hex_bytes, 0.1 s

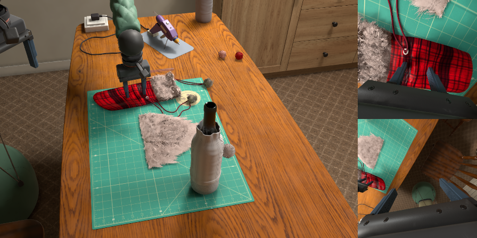R -376 489 691, 0 100 0, -55 0 -84, 110. L -158 844 1080, 0 100 0, -95 0 -32, 52. Camera 861, 0 67 74, 100 0 0

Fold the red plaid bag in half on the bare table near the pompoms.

8008008008008008000008087F57FD8008008009E3
